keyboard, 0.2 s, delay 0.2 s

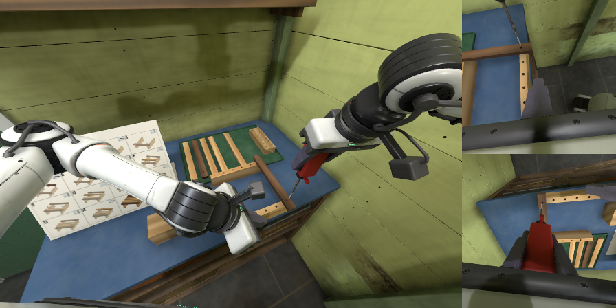R 193 301 265, -4 94 34, -99 0 -11, 42. L 82 429 168, 54 81 22, 38 0 -92, 0. Base. Head 5 45. Camera 1357, 0 71 71, 100 0 0

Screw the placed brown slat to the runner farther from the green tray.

R> x10 L> a23 f15 w8 k2 q9 j3
